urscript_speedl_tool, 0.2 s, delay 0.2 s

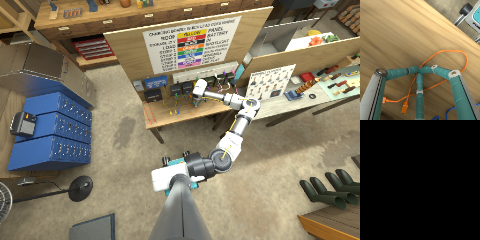R 153 1034 578, 0 100 0, -95 0 -31, 3, tips 0 -9 199, 6 3 200, -7 3 200. Base. Camera 1046, 0 93 37, 100 0 0

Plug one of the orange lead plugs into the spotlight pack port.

speedl(in_tool([0.000, 0.000, 0.000, 0.00, 0.00, 0.00]), a=5)
rq_move(255)
set_thumb([0.000, 0.016, 0.000])
set_index([-0.006, -0.002, -0.001])
set_middle([0.008, -0.007, 0.000])
set_base([0.000, 0.000, 0.00])
